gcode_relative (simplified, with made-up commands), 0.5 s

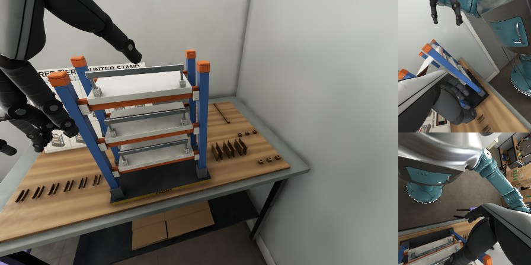R 403 38 1203, 46 -26 -85, -49 73 -48, 96, tips 15 -11 123, 21 105 124, 4 106 126. L 521 250 1054, -1 -2 -100, 1 100 -2, 34, tips 15 -22 124, 21 -71 125, 4 -71 125. Base. Head -16 38. Camera 191 -24 1281, 76 -22 -61, -27 -96 0

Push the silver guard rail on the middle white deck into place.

T1 G91 G1 X24.3 Y-31.4 Z-53.3 A-18.3 B-13.0 C24.9 S96.0
T2 G91 G1 X0.0 Y0.0 Z0.0 A0.0 B0.0 C0.0 S34.5
